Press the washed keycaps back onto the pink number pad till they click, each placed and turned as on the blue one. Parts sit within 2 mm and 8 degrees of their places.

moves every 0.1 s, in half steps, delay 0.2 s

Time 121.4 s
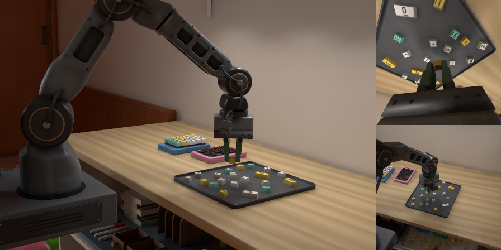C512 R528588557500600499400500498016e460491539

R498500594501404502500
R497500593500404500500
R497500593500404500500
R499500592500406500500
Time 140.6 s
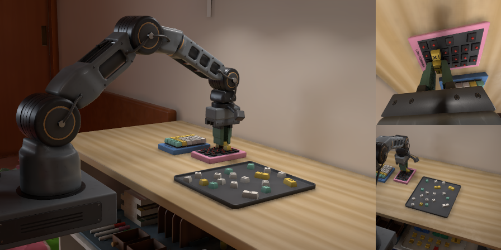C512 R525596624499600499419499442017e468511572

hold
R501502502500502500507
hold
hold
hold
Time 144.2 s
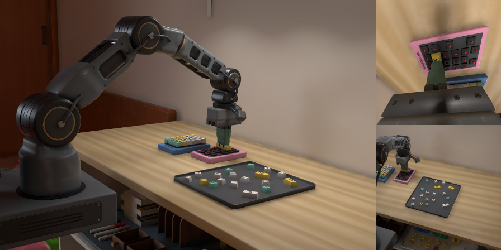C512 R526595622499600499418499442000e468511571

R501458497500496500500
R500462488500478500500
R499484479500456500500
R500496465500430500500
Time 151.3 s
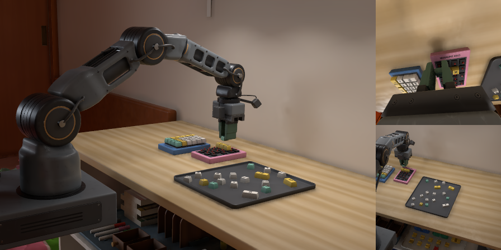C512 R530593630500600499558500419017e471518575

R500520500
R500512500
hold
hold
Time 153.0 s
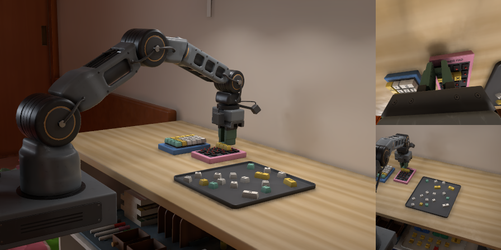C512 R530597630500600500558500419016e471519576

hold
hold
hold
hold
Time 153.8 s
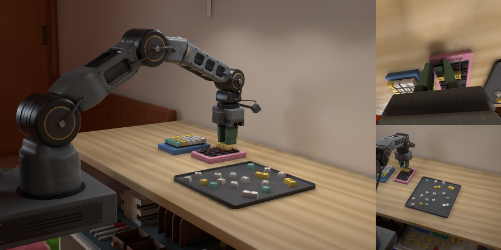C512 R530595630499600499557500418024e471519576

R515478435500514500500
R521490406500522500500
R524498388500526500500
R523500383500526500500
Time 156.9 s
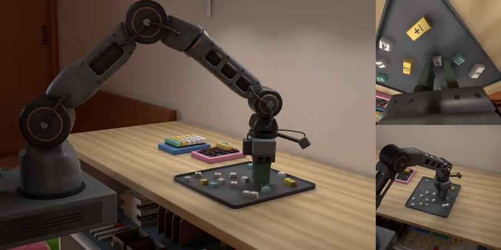C512 R545601548499600500496500400024e477504538

hold
R500500500500500500497
hold
hold
R500500500500500500497
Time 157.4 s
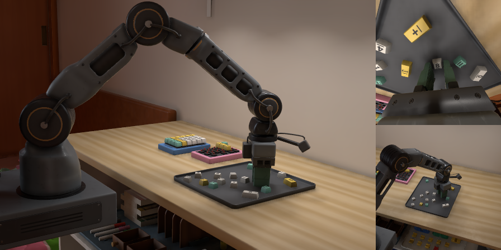C512 R546602548499600500496500400024e477504538

hold
R500500500500500500497
hold
R500500500500500500497
hold
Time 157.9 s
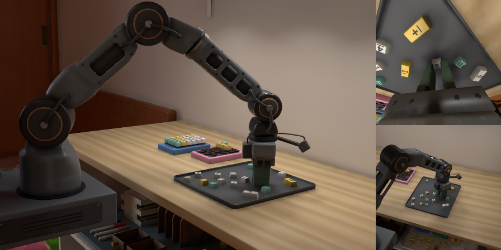C512 R546602548499600500496500400017e477504538

hold
R500496500
R500476500
R499456505
R491452524500494500500
R480462549500486500500
R468468580500478500500
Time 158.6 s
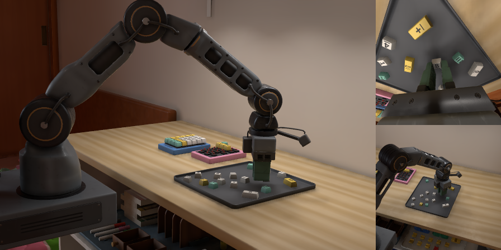C512 R545597549499600500496500400017e475502538

R460470604500472500500
R458482612500470500500
R457494615500470500500
R457500615500470500500
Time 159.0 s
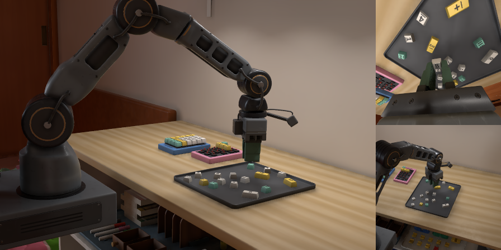C512 R539589565499600500512500401017e469498544

R457500615500468500500
R457500615501468502500
R458502612501470502500
R460504601500472500500
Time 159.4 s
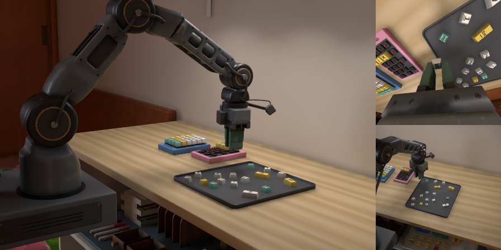C512 R529588593500600499537499407017e465499557

R466508588500476500500
R477516563502482499500
R484524540503488501500
R492516519
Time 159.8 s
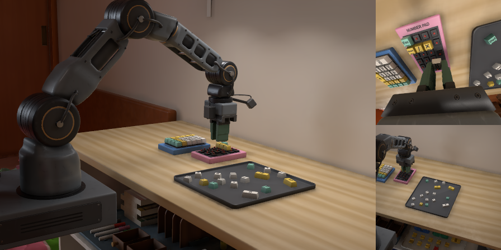C512 R522589612500600499553499415017e463502564

R499506505
R500500500500500500500
hold
hold
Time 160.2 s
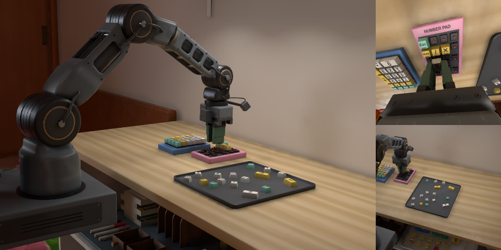C512 R520593617499600500558500418017e464504567

R502508499
R500516500
R499522498
R499520498
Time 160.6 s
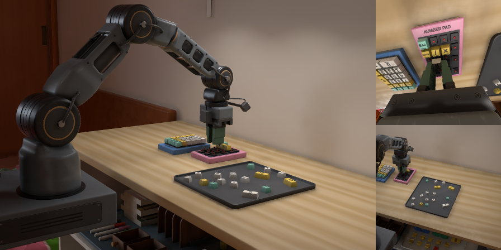C512 R520594617499600499558500418017e464504567

R500512500
R500504500
hold
hold
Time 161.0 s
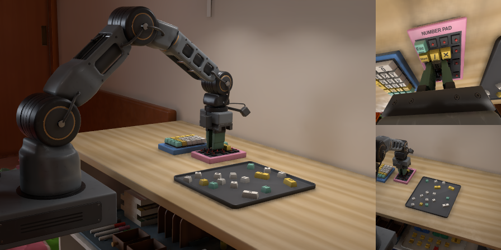C512 R520597617499600499558500418017e465506568

R500508500500500500492
R500512500500500500492
R500518500500500500492
R500522500
R500524500
R500522500
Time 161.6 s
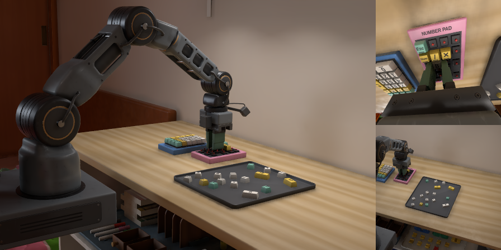C512 R520597617501600500558500418016e465506568

R500514500
R500504500
hold
R500504500
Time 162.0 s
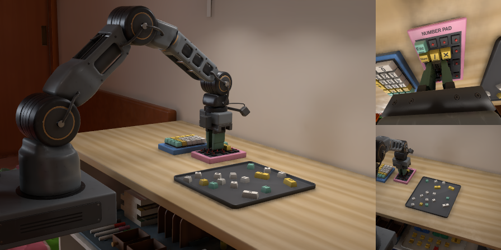C512 R520597617500600500558500418016e465506568

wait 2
R500510500
R500516500
R500524500
R500530500
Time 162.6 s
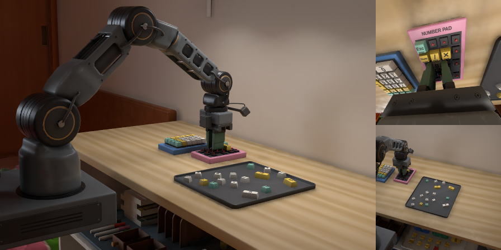C512 R520597617500600500558500418016e465506568

hold
hold
R500516500
R500504500
R500502500
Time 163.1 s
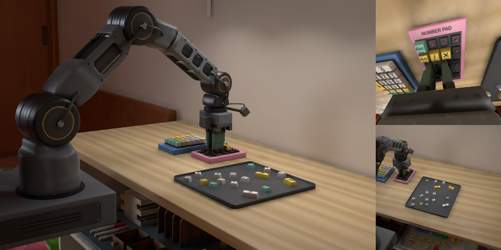C512 R520597617501600500558500418016e465506568

hold
hold
R500502500498500501510
R500502500500500500508
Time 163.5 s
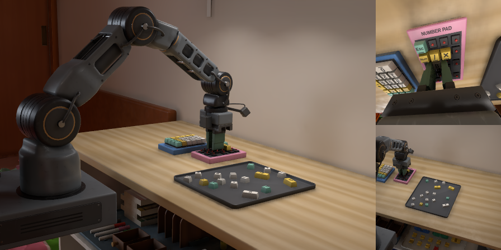C512 R520597617500600500558500418016e465506568

R500502500500500500500
hold
hold
hold
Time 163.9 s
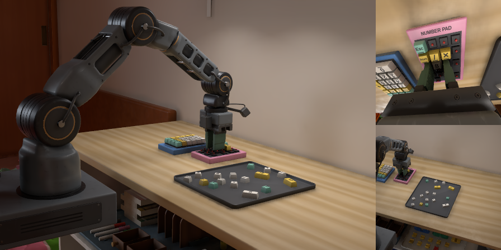C512 R520597617500600499558500418024e465506568

R500488500
R500466500
R504454488
R513462467
R526478438
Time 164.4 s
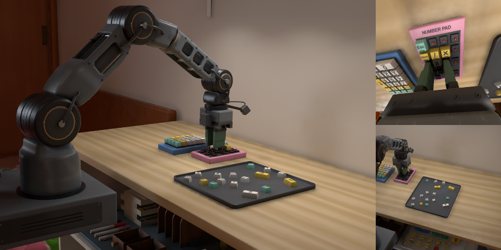C512 R520594617500600499558500418024e464505568

R535490411
R542498395500498500500
R545500392
R543502393
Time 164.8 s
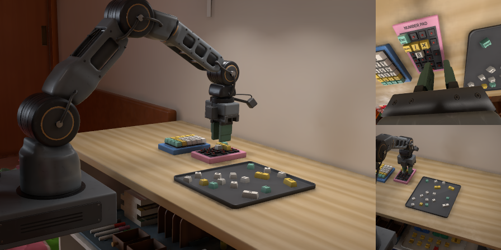C512 R525588605500600499558500418024e464500560

R543500393
R542500391500498500500
R543500390
R543502393
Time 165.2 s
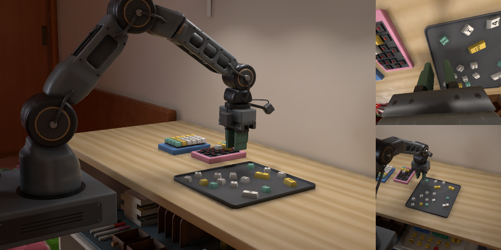C512 R534588581499600500559500419024e466498550

R543502393497498499500
R540512399
R535526411
R529534429500500500500
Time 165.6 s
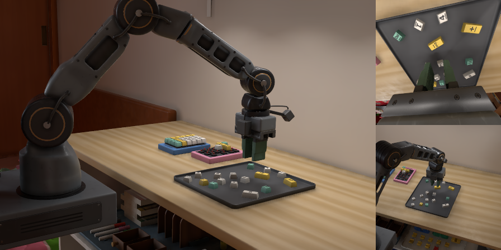C512 R543589557499600500560500420024e471498540

R520534451
R511524472
hold
hold
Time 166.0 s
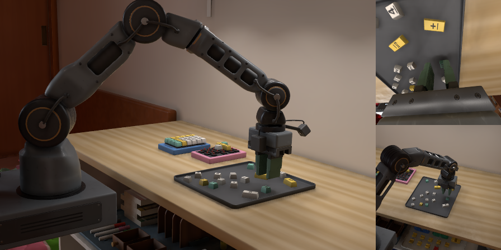C512 R549595541499600500560501420024e476503534

hold
hold
R500514500
R500526500
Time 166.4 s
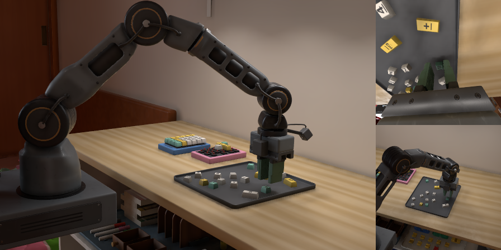C512 R550596539499600500560500420024e477504534

R500528500
R500520500
R500512500
hold
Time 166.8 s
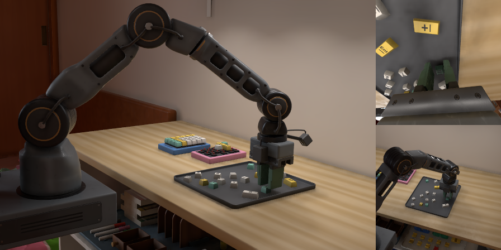C512 R550600539499600500560500420024e478505534

hold
R500498500500498500497
hold
hold
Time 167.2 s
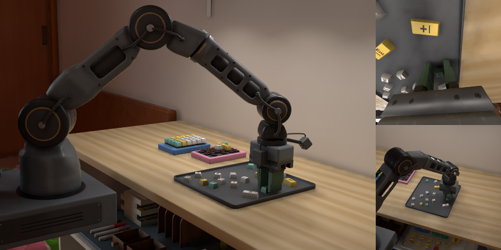C512 R550602539499600500560500420024e479506534

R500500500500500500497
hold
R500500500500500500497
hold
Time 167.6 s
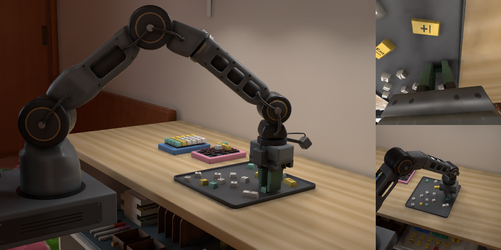C512 R550602539499600500561500421017e479506534

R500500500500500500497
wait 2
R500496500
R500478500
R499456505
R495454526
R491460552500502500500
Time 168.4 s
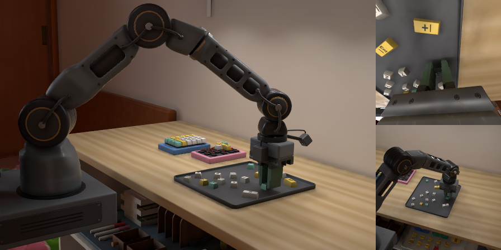C512 R550599540499600500561500421016e478505534

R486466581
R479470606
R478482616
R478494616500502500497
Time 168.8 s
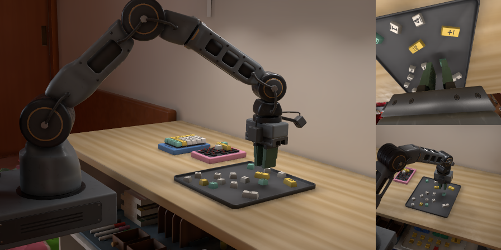C512 R548590553500600500560500420015e474501538

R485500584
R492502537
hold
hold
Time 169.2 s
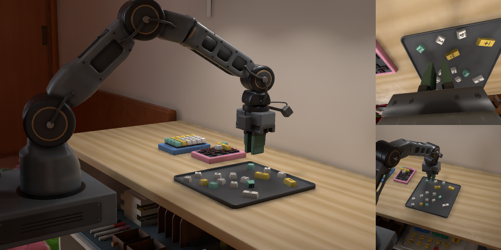C512 R544588574500600499559499420014e472502548

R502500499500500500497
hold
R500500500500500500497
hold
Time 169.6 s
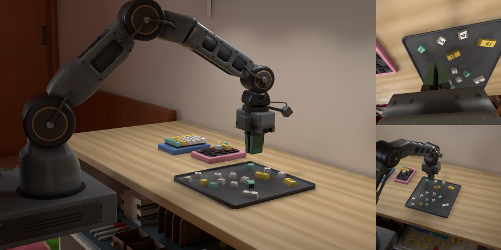C512 R544589574500600499559500420006e472502548

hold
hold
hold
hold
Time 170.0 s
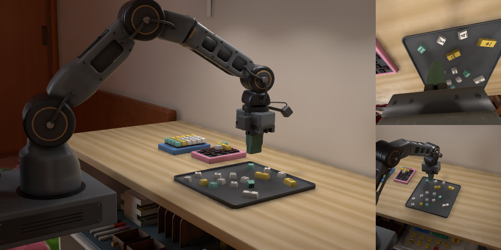C512 R544589574500600499559500420000e472502548

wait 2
R500500484504482495526
R497500464509460492500
R492498444514438489500
R492498432520422486500
R489498427523416488500
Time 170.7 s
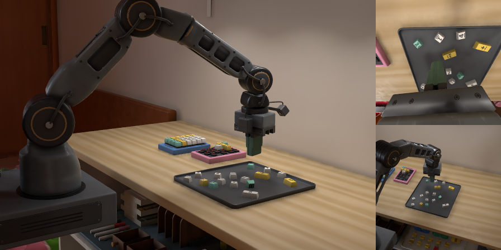C512 R543589569503600505574501433000e471500545

R488500430524416493500
R490512436521422497500
R489524443519430500500
R490530457514448501500
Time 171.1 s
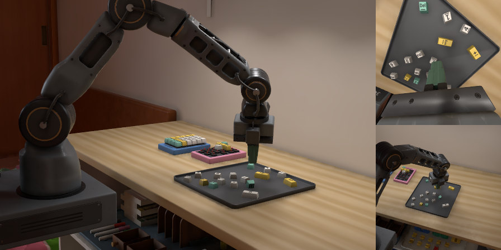C512 R541589553502597525599501488002e468496535

R494528471510466501500
R496518486504482500500
hold
R500500500500498500500
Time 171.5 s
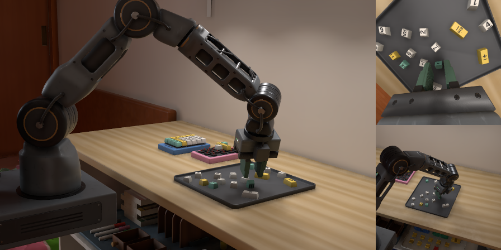C512 R539594545491594533597501523026e473500529

R500500500
hold
R500502500
R502514499
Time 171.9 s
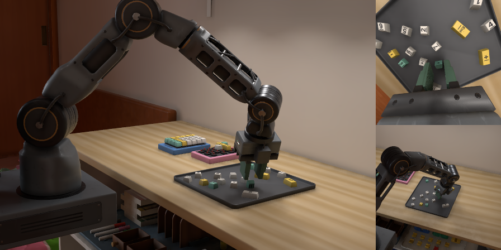C512 R539595545491594533597501524026e473500529

R501526497
R501528497
R500522500
R500514500
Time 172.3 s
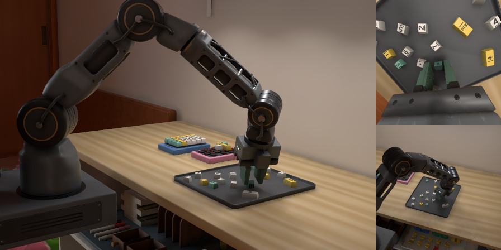C512 R539599544491594533597501524026e475501529

R500504500498500501500
hold
hold
R500500500500500500497
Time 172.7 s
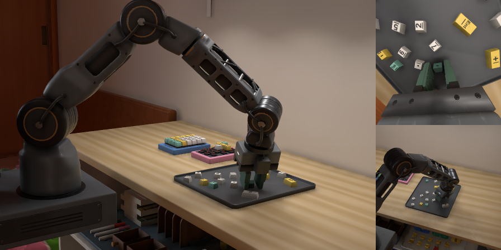C512 R539601544490594533597502524026e476503529

hold
hold
hold
R500500500500500500497
hold
